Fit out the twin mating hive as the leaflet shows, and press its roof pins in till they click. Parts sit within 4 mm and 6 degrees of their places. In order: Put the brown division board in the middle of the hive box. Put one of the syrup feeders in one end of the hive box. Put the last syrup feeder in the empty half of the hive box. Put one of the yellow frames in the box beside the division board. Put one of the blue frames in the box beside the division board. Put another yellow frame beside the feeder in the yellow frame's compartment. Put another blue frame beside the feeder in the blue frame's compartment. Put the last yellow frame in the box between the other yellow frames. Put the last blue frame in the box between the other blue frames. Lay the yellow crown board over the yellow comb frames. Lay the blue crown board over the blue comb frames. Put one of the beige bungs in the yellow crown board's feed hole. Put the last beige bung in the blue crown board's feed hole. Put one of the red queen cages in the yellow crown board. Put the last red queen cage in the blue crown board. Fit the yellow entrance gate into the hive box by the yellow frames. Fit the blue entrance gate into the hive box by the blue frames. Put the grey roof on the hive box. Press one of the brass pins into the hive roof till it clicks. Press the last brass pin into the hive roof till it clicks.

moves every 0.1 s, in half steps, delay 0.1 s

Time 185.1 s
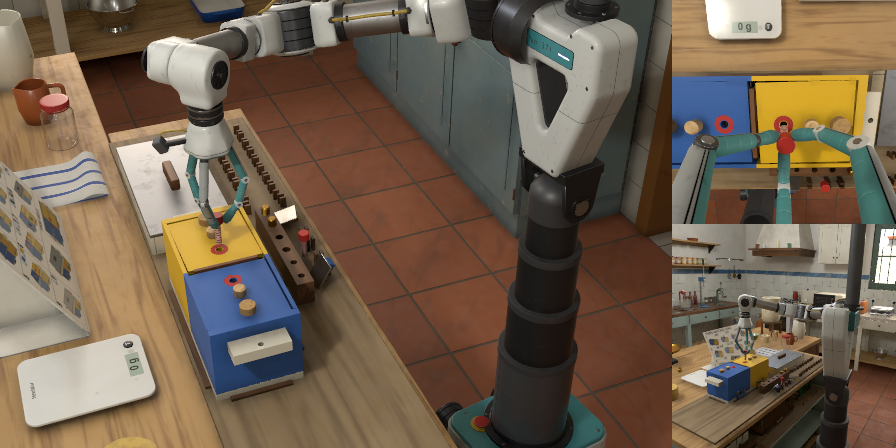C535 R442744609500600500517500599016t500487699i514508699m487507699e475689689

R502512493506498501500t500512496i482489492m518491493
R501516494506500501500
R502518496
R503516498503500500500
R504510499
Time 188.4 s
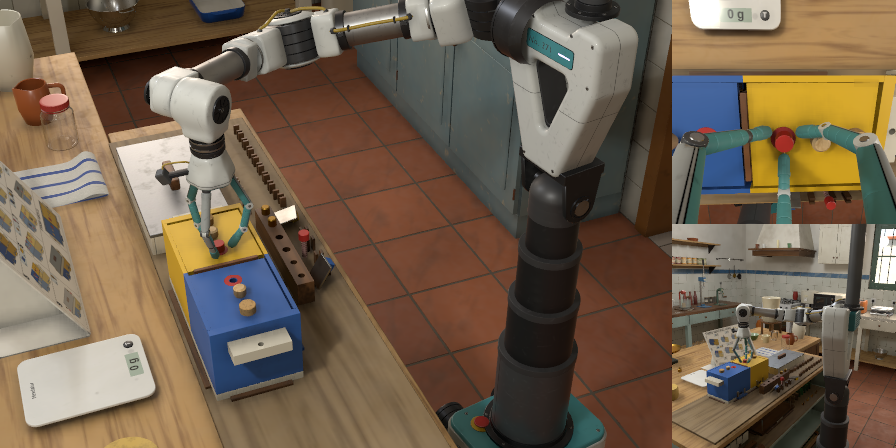C535 R441758608500600504516496599033t500476699i520511699m481511699e476694687

R504472499
R510456507t500500501
R520450520t500503500
R544458547497500500500
R565474572t500502499
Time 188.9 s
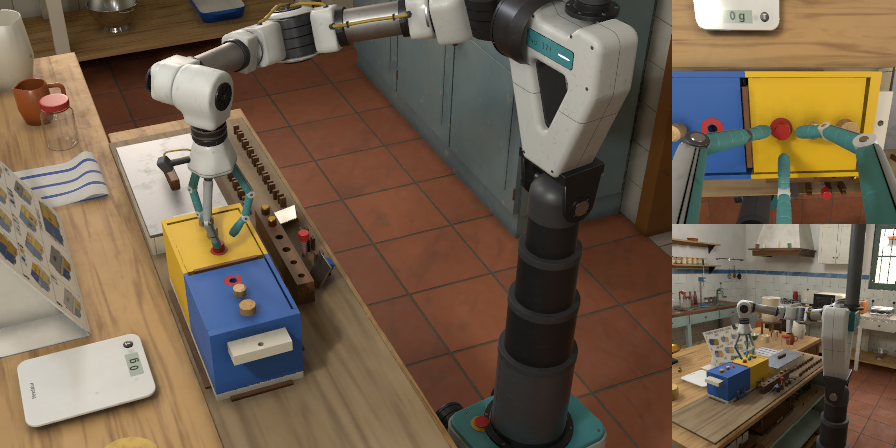C535 R444751611500600503516497599033t500476700i520511699m481511699e476691691

R577494587
R579510591499500498500t500501500
R580530592499500498500
R587552597497500500500
R589572601
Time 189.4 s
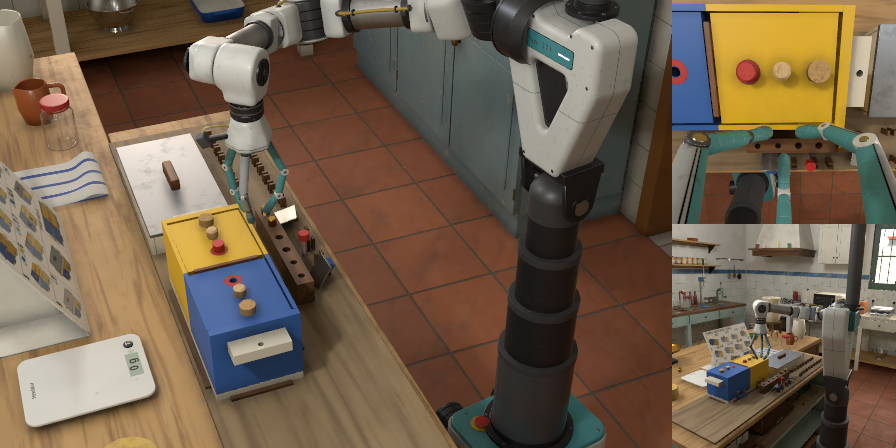C535 R460754631499600501516499599032t500478700i520511699m481511699e484692715

R587584597497500500500
R578588586
R567584572
R550566552499500498500
R534546535
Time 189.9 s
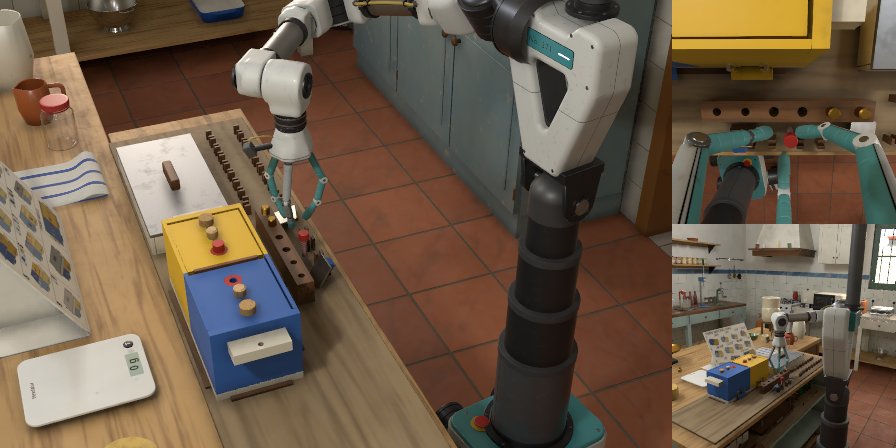C535 R476772649499600500516500599032t500478700i520511699m481511699e497691734

R519524518
hold
hold
hold
R503506498
R503516498
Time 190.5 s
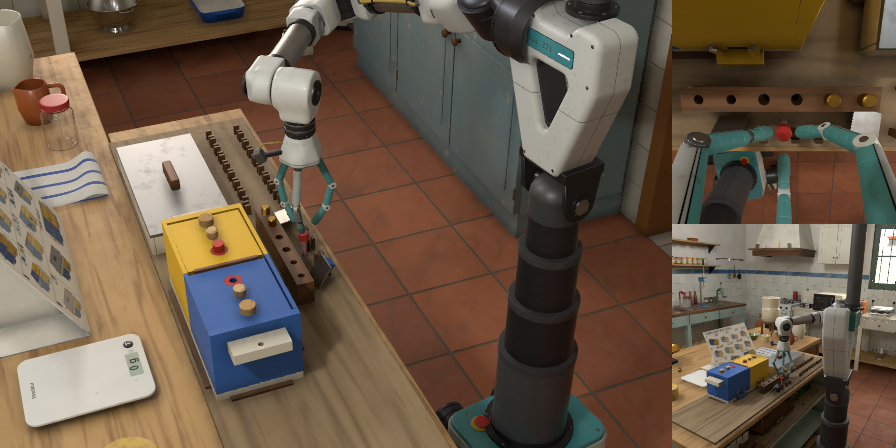C535 R478776651500600499516501599032t500478700i520511699m481511699e499691737

R503528498502500499500
R502532499
R502530499
R503524498
R503514498
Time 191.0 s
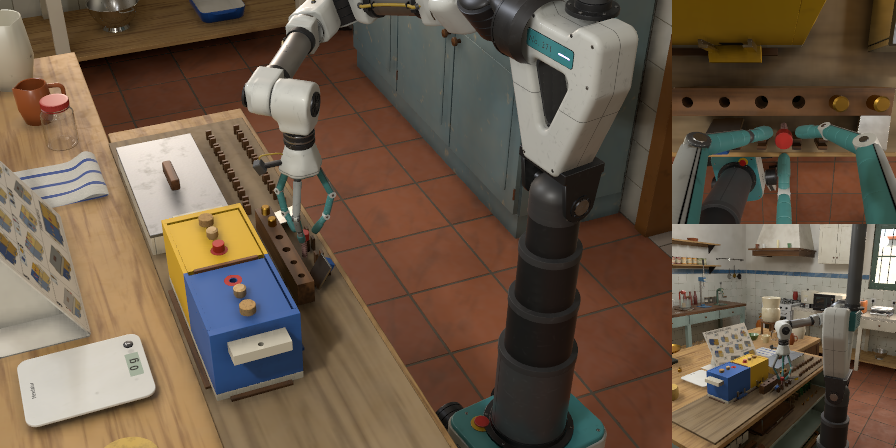C535 R478782651501600500516500599032t500478700i520511699m481511699e499694735

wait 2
R503498500
hold
Rt500503500i498499500m502499500
Rt500505500i496498500m504498500
Rt500505500i496498500
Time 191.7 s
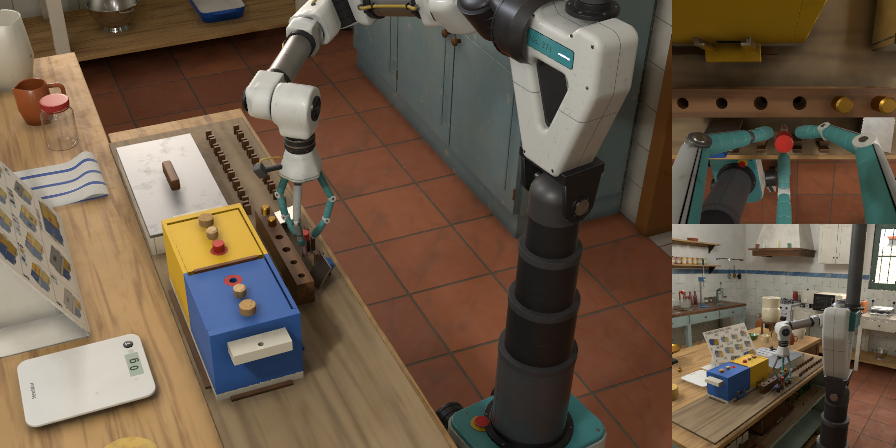C535 R478783651500600500516500599027t500481700i518510699m483510699e499694735

Rt500505500i496498500m503498500
Rt500505500i496498500m503498500
Rt500505500i496498500m503498500
Rt500501500i499499500m501500500
Rt500506497i493495497m507496497
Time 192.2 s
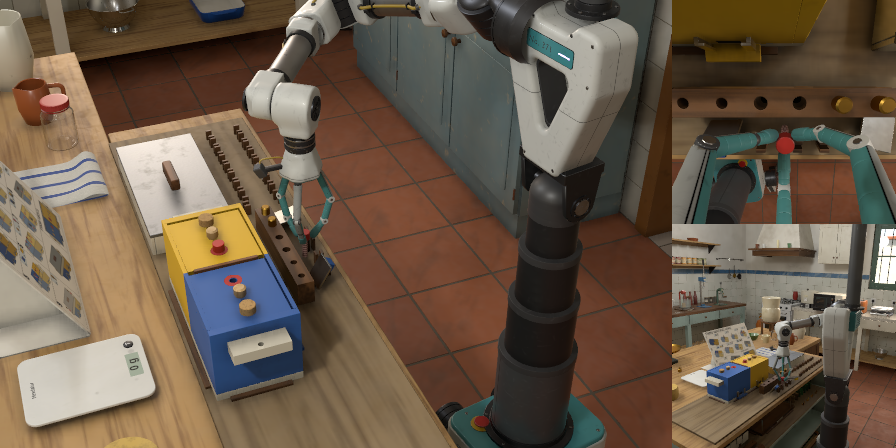C535 R478783651500600500516500599019t500486700i514509700m485509700e499694735

Rt500511495i486491494m514492494
Rt500514495i482489493m517490493
Ri483490493
hold
Rt500512496
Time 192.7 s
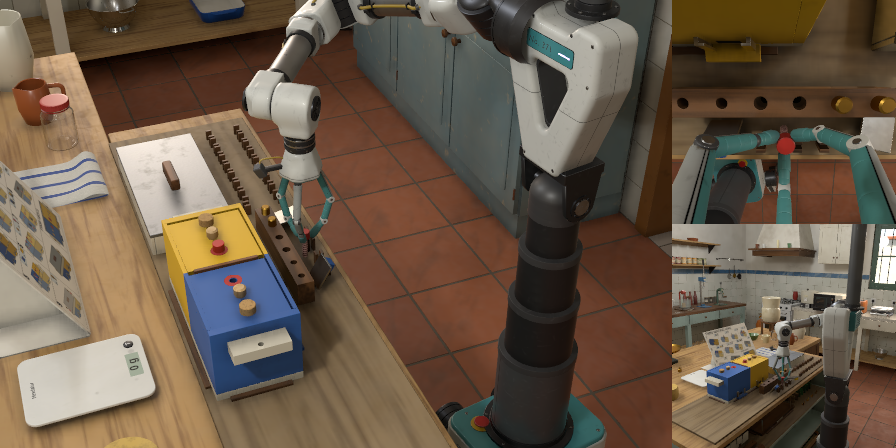C535 R478783651500600500516500599016t500488699i513508699m486508699e499694735

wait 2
R502484499
R502466499
R502446496e499474508
R501432492
R491414472
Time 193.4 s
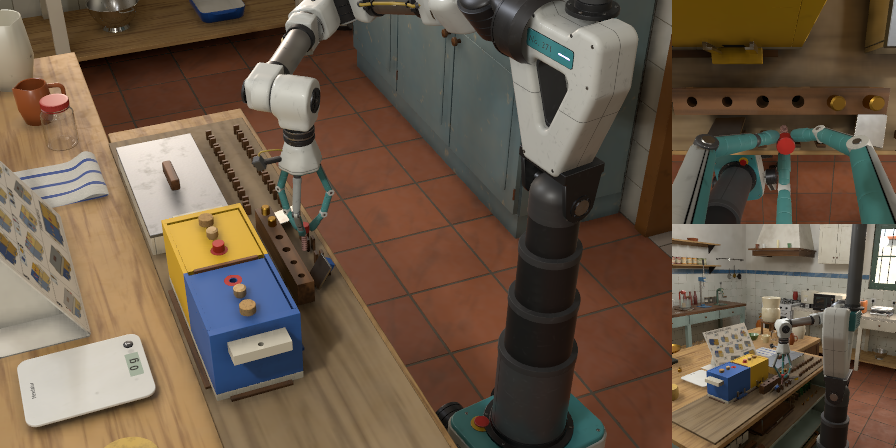C535 R478776651500600500516500599016t500488699i513508699m486508699e498691736

R481400449
R468392419
R461390399
R454394384
R452398378
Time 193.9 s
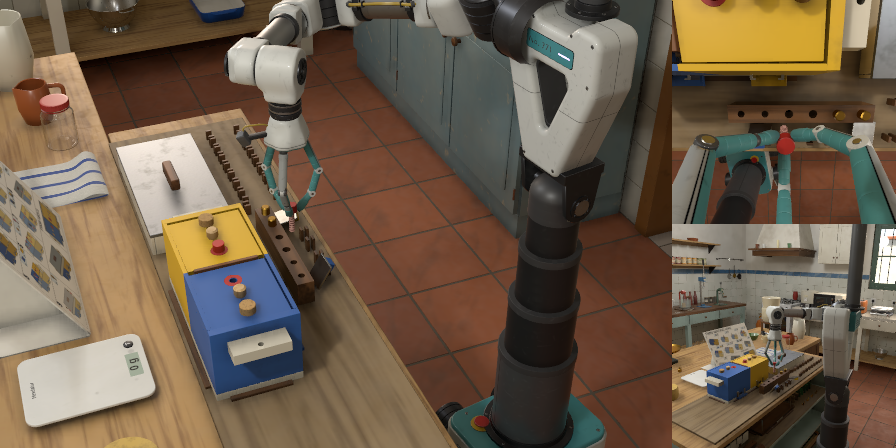C535 R470755634501600500516500599016t500488699i513508699m486508699e487691720

R449410373
R447426367e444472367
R443448360e453464365
R441470356e463466362
R445496361
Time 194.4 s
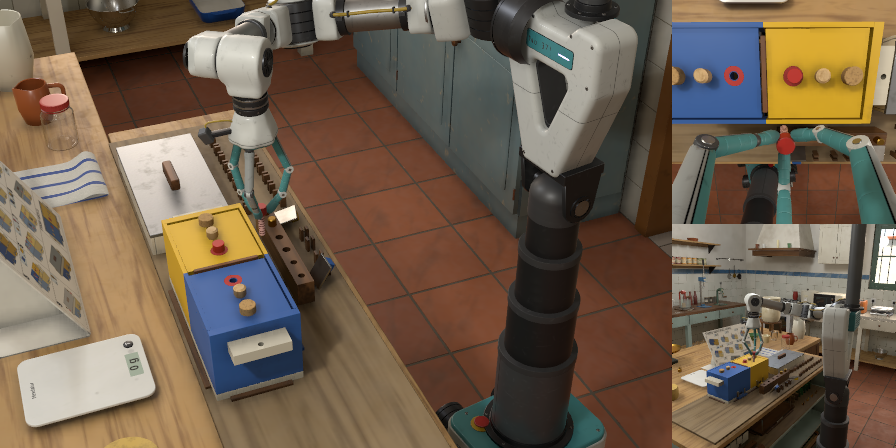C535 R458740606501600500516499599016t500488699i513508699m486508699e475686690

R451514376
R463520405i482490493m517491494
R476518438
R489510468
hold
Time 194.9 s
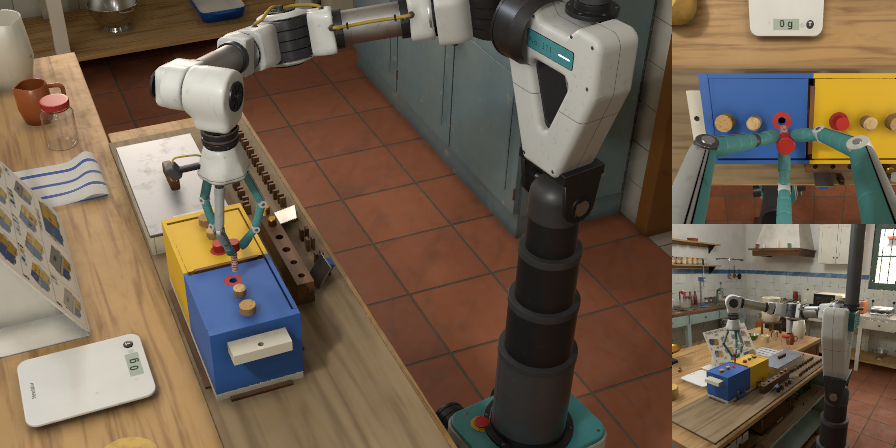C535 R450744586501600501516499599016t500488699i513508699m486508699e473686671

hold
hold
R502502499501502502500
R500506497506502501500
R502514496
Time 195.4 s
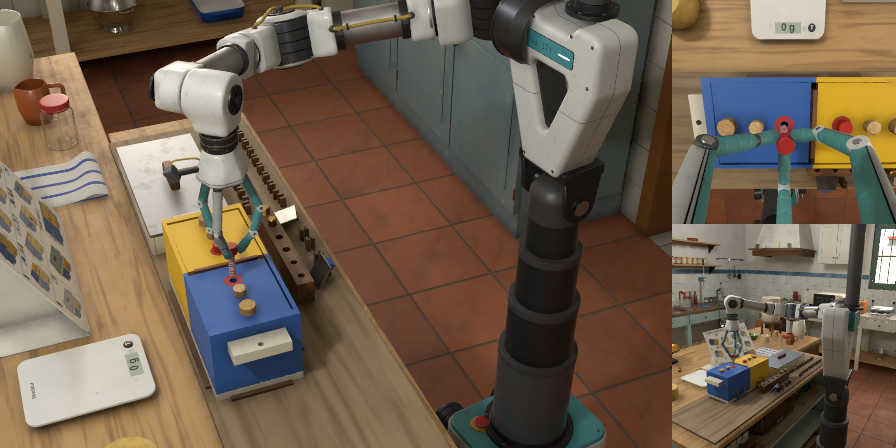C535 R450744586500600501517499599016t500488699i513508699m486508699e473686670

R501518494507500500500
R503520498
R503516498
R504510499
Rt500511496m518491493
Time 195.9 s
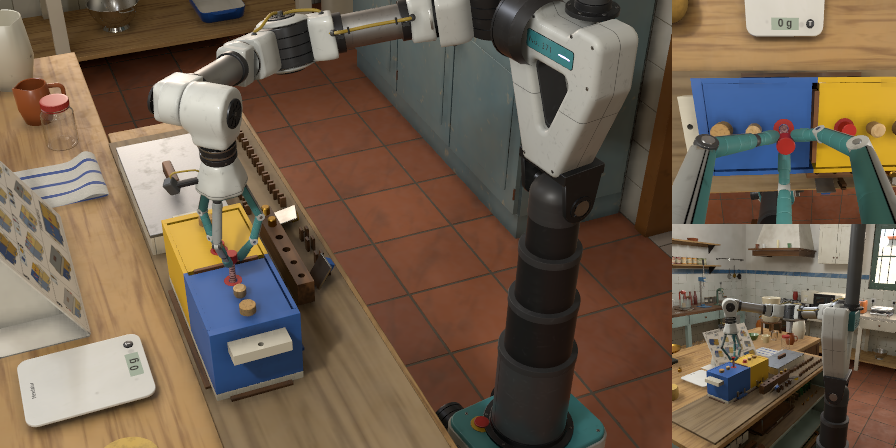C535 R449748586501600504517496599016t500488699i513508699m486508699e474687668

hold
R502498499
hold
hold
R504508499
R504520499
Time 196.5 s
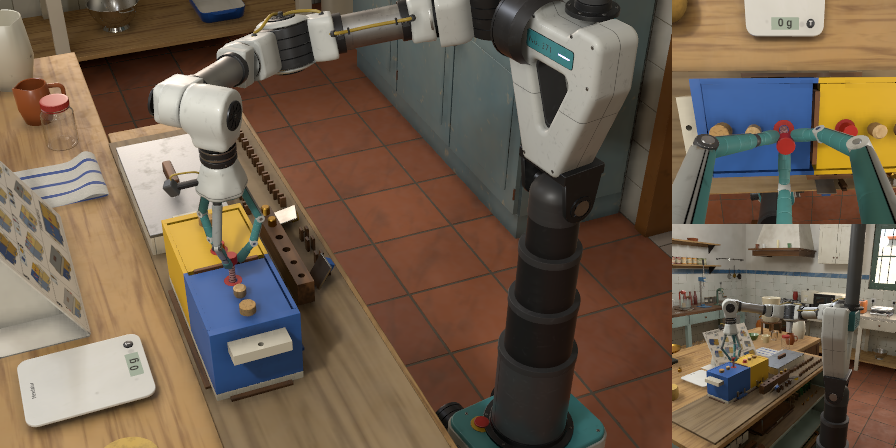C535 R449749586501600504517496599016t500488698i513508699m487508699e474687668

R503538500
R503544500
R503540500
R503530500
Rt500510497i481491492
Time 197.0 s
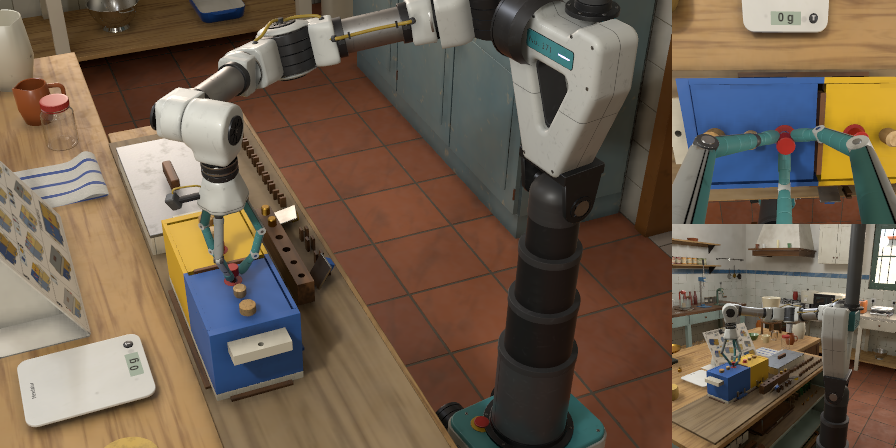C535 R449757586501600504517496599016t500488698i513508699m487508699e474691668

hold
R503500498
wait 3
Rt500508498i486493495m514493495
Rt500503499i495497498m505498498
Rt500499500i501500500m499500500
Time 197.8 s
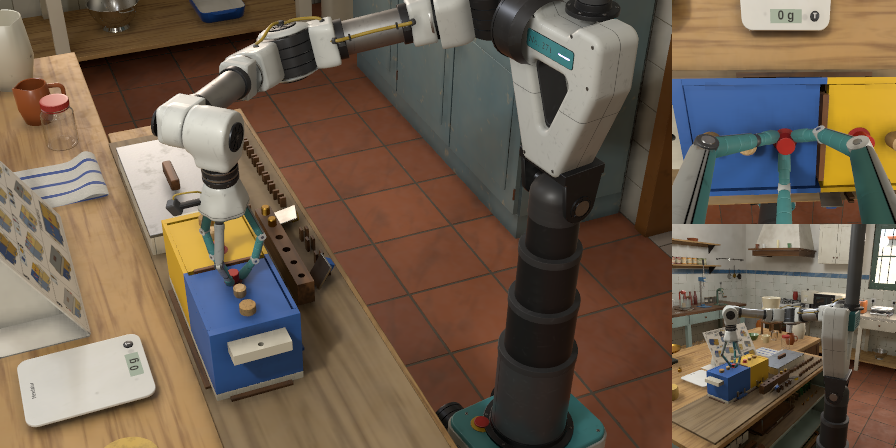C535 R449758586501600504517496599017t500488699i513509699m486508699e474691668

Rt500498500i501500500m499500500
Rt500498500i501501500m499500500
Rt500497500i502501500m499501500
Rt500493500i505502500m496503500
Rt500491501i506502500m495503500
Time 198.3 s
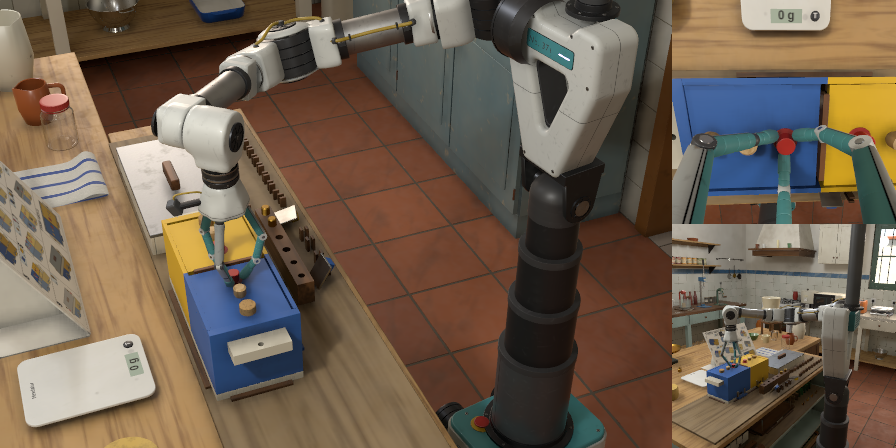C535 R449758586501600504517496599022t500485698i515510699m484510699e474691668

Rt500491501i506502500m494503500
Rt500493501i503501500m498501500
Rt500494501i499500500m501499500
Rt500495502
hold
Ri500499500
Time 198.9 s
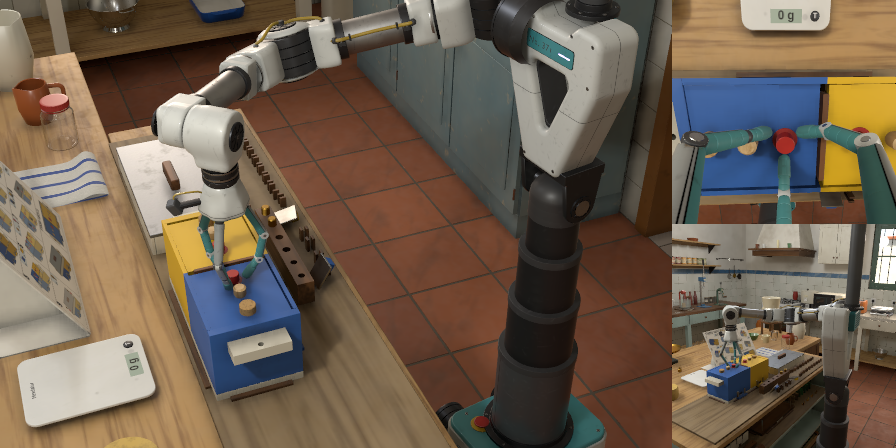C535 R449758586501600504517496599033t500477699i519512699m480511699e474691668

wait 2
R502488499t500493501i502501500m498501500
R503474500
R506456511501498502500
R512446529499494506500t500503499
R523450566497484510500t500504499
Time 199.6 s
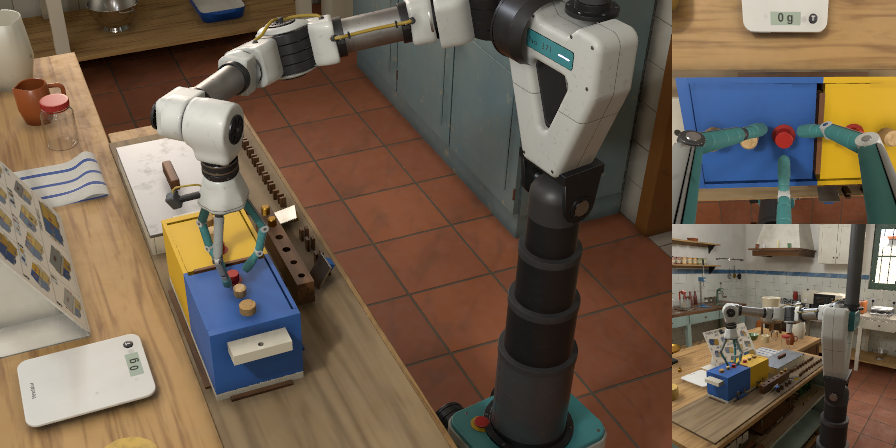C535 R450752587500600504515496599040t500471700i522512699m478512699e474689670

R532466604497476515500
R539484634499468518500t500502500
R544498650499466521500t500501500
R546508653501464522500
R548516655503464523500
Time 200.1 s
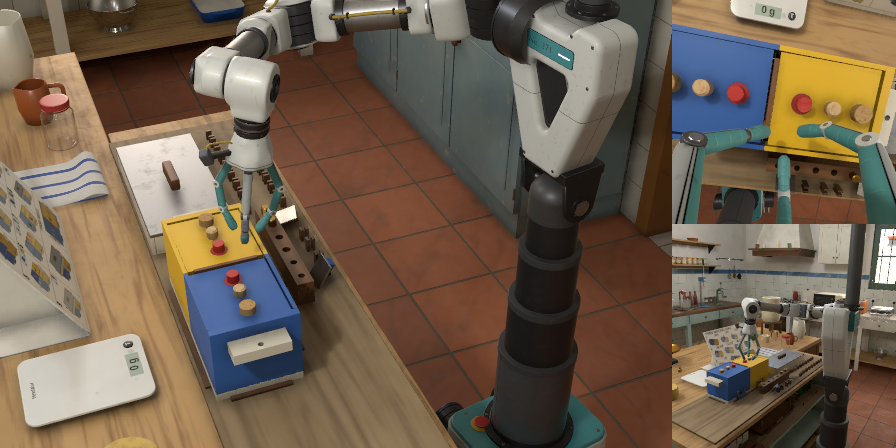C535 R456749614485599500494499600037t500475699i522512699m478512699e478686701

R548526652504464522500
R547536648505464524500
R545546644507466522500
R545556642507468522500
R543566638509470521500
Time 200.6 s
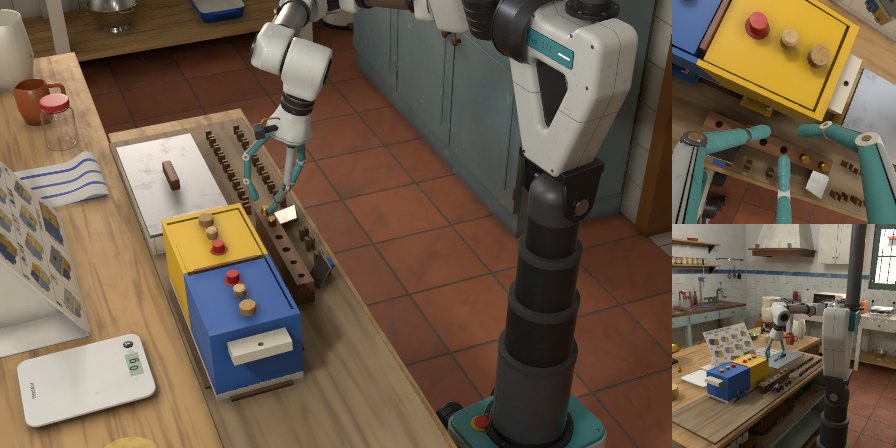C535 R464757646468595497469492595037t500475699i522512699m478512699e496682736

R542576634509470521500
R541584630509470521500
R539588624509472521500
R537586615509476518500
R531578600508478517500
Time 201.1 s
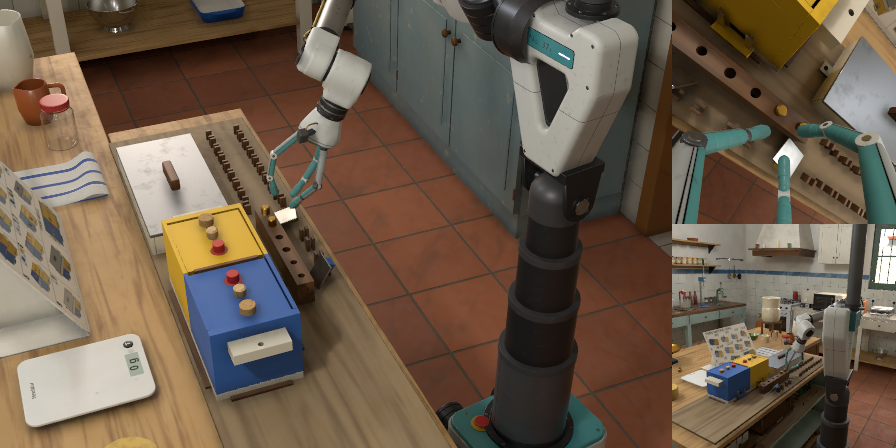C535 R471775674454589495452480586037t500475699i522512699m478512699e520672756

R524562575507484512500
R518542549503490508500
R511522524502494503500
R506508511501498502500
hold
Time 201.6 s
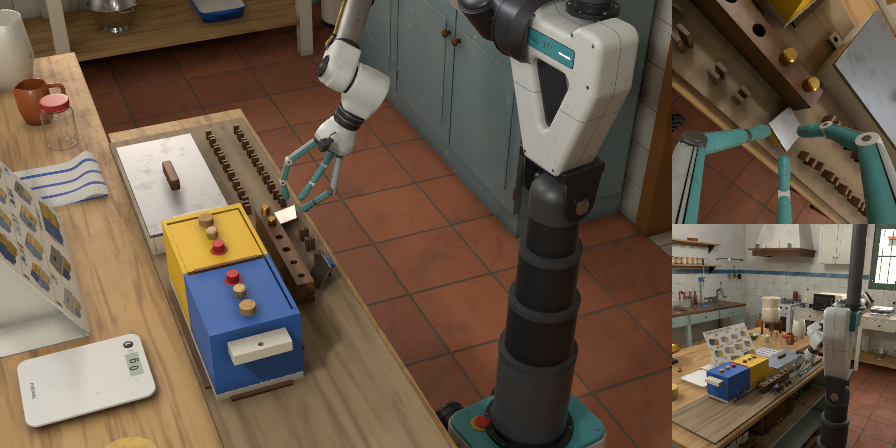C535 R474784685449586493447475581037t500475699i522512699m478512699e526668759

hold
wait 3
R499498498
hold
hold
hold
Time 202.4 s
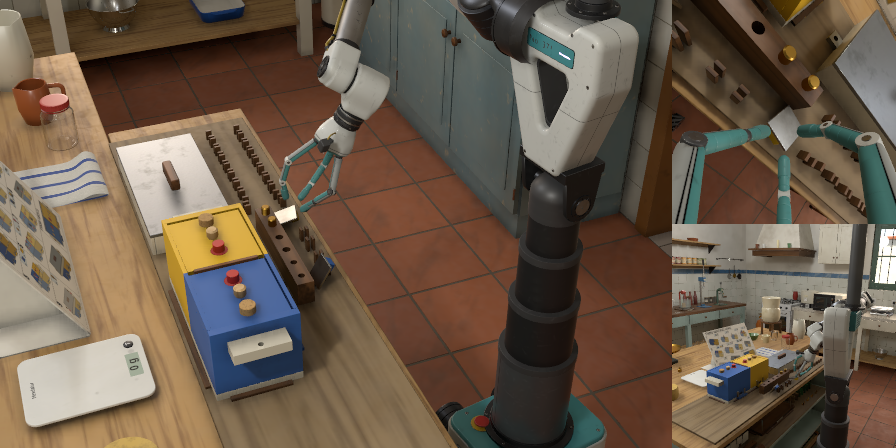C535 R473784685449586493447475581037t500475699i522512699m478512699e526668759

hold
R503510498
R503522498
R500536497502500499500
R496540498
R489532496
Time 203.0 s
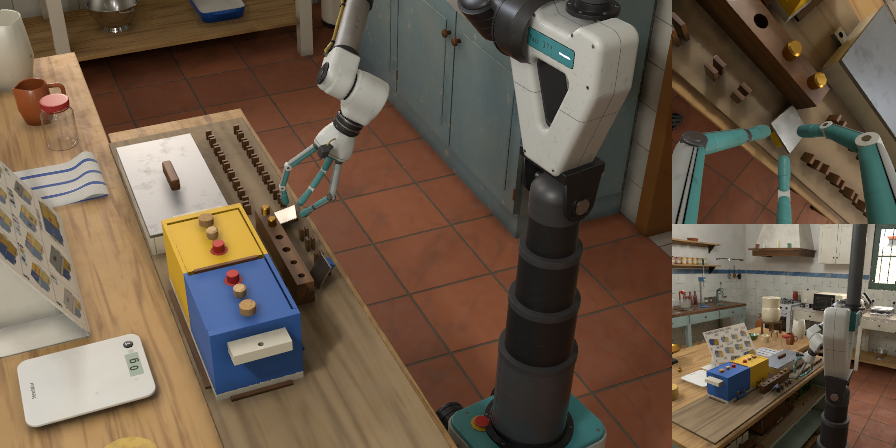C535 R473790684450586493447475581037t500475699i522512699m478512699e523671758

R482520496
R485508494
hold
R500498497
hold
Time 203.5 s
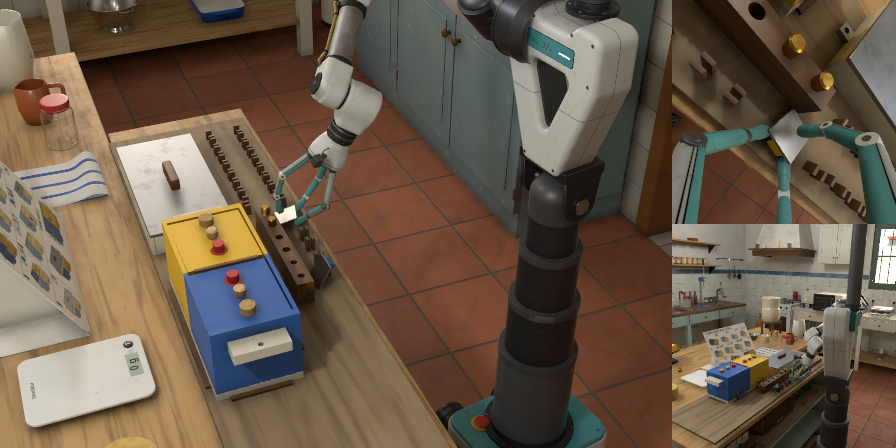C535 R470793684450586494447475581037t500475699i522512699m478512699e520673756

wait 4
R503498500
hold
hold
Rt500509501i494497501m509495501
hold
Rt500510500i495497500m508495500
Rt500512498m509494498
Rt500514497m512491497
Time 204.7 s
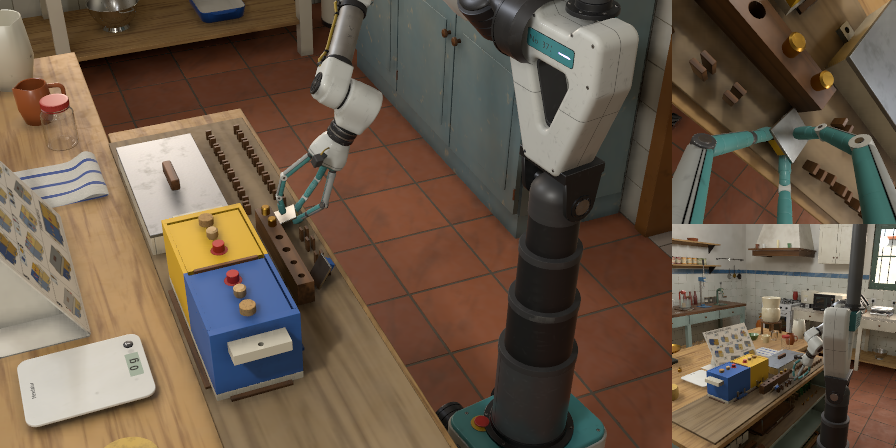C535 R470793684450586494447475581024t500482701i516509700m484511701e520673756

Rt500516496m512488496
Rt500516495m511483495
Rt500516494m509480494
Rt500514494
hold
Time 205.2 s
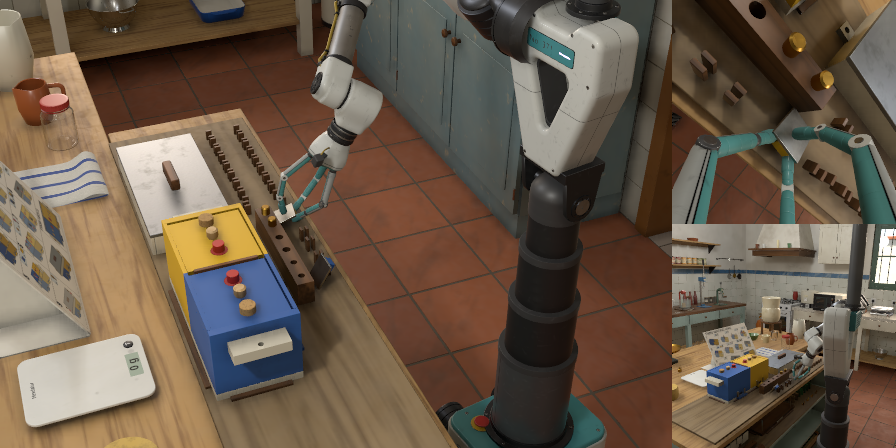C535 R470793684450586494447475581022t500487700i516509699m485514701e521673756

hold
hold
R503484498
R503464498
R502430499
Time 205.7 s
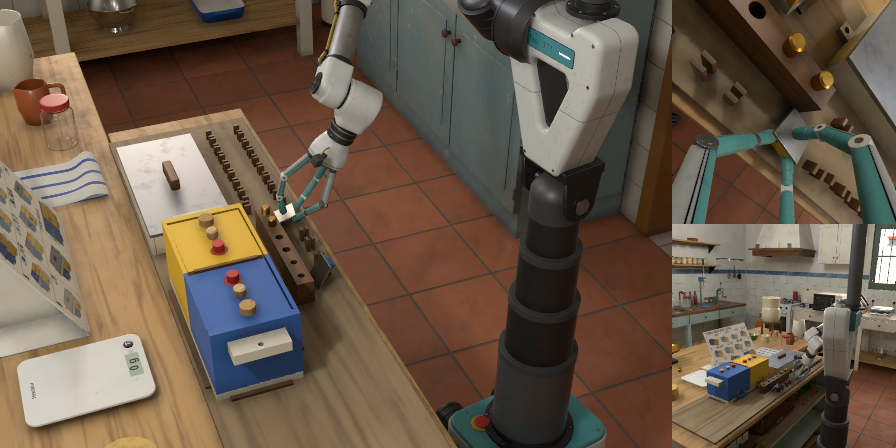C535 R470792684450586494447475581022t500487699i516509699m483513701e521672757

R503404500500502500500e556460528
R501398502496504498500e565454529
R499412506490510493500
R494438515475520481500
R488460524464534469500
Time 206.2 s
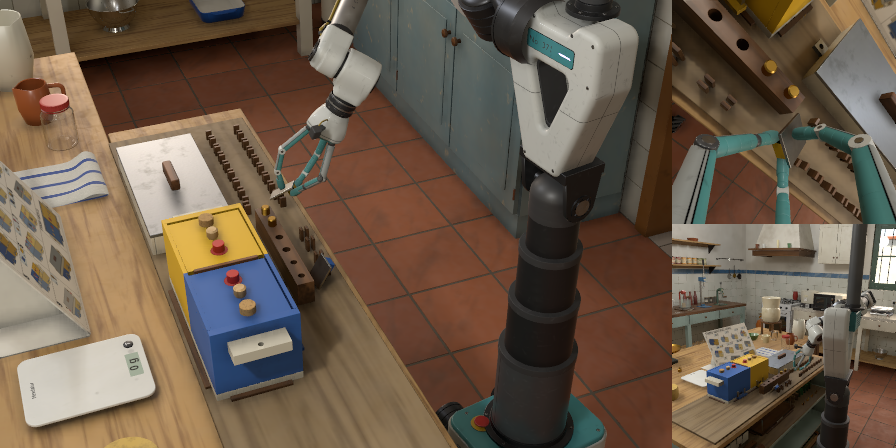C535 R470774685452587493449479583023t500488698i516509699m478510702e533663762

R481476532454546460500
R477484535448554452500
R471488537449558446500e523492507
R469490539451560442500
R471492537456560438500
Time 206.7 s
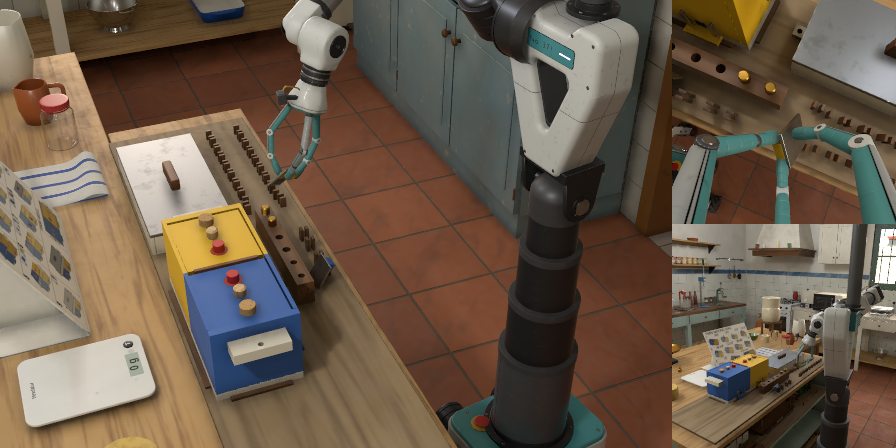C535 R467770691477594475482521596023t500488698i516509699m478510702e539659764

R475494537459560436500
R475500534463560432500
R475508534468558429500
R479522531474552429500
R481532527479546436500
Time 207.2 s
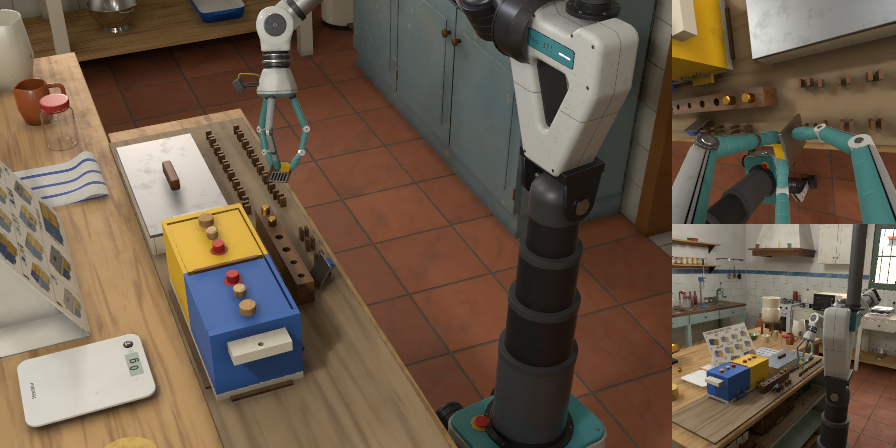C535 R463771698507588453540541582023t500488698i516509699m478510702e531666761

R486532521485534451500
R493526513492524466500
R498514507497512482500
hold
hold
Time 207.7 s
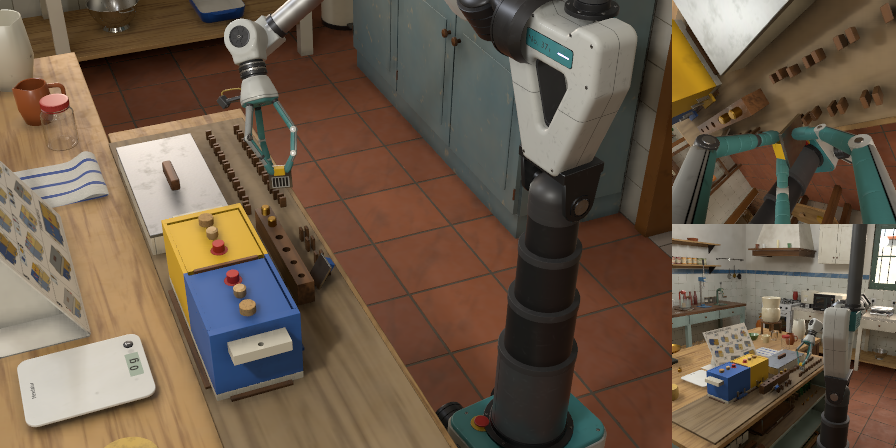C535 R461776702522579442567531567023t500488698i516509699m478510702e522672757

hold
R502496499504496502500
R500496497505492504500
R499496496506486505500
R498496494506484505500
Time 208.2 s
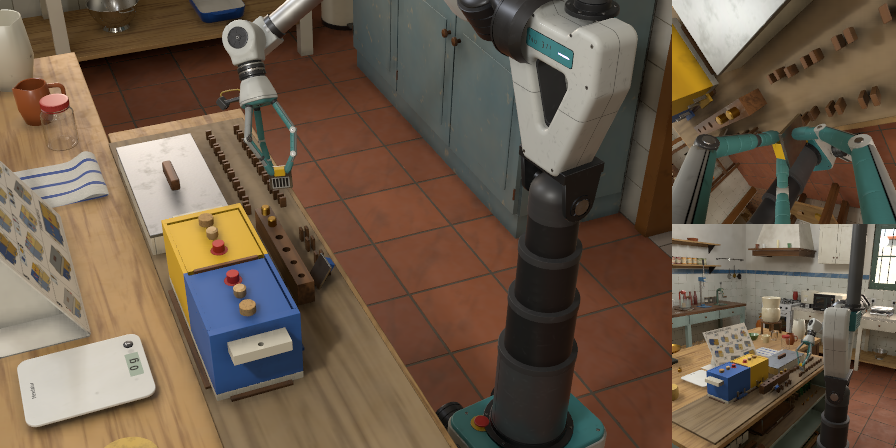C535 R461776702523580445564530571023t500488698i516509699m478510702e522672757

R498496494508482507500
R499496496508482507500
R499496496508480507500
R499496496506480505500
R498496494508480504500
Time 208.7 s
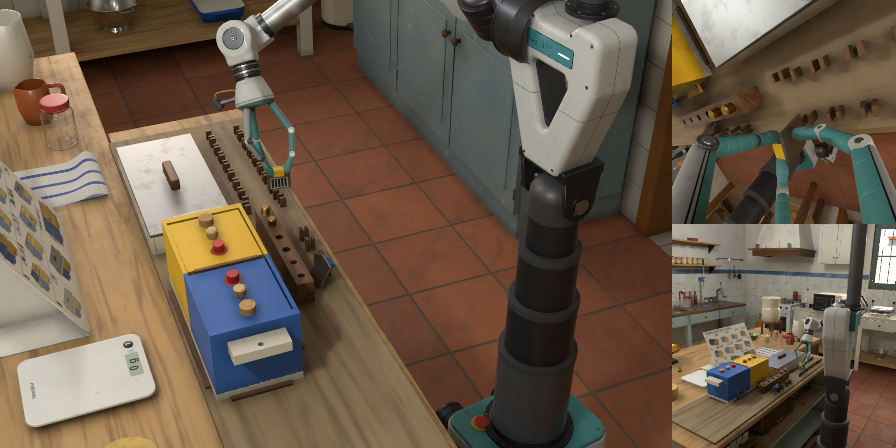C535 R460776701526584453552529580023t500488698i516509699m478510702e519674756

R498496497508482504500
R499496496508482504500
R499496496505482504500
R501502494504484502500
R500506497
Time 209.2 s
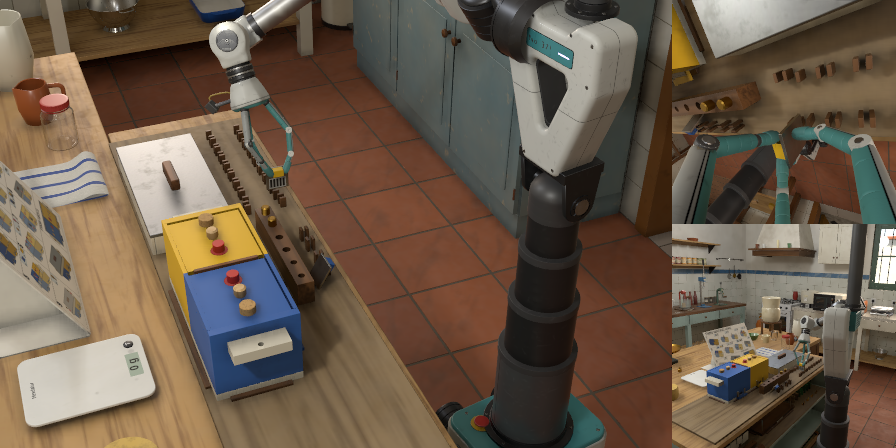C535 R460777701530587460540526588023t500488698i516509699m478510702e517676754

R500506497501494502500
hold
hold
hold
R504504499500502500500
R504510499
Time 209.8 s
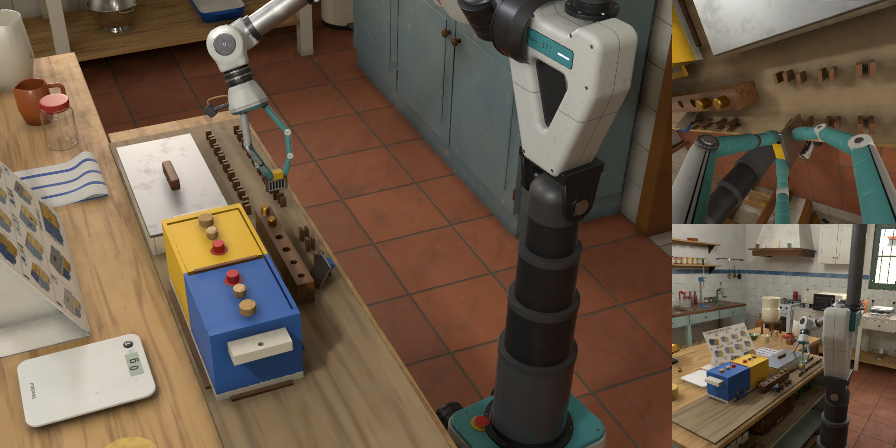C535 R459778701531587462538526589023t500488698i516509699m478510702e516676753

R503514498503502500500
R502512496507502502500
R504508495510502503500
R505504494510500503500
R505502494508500504500
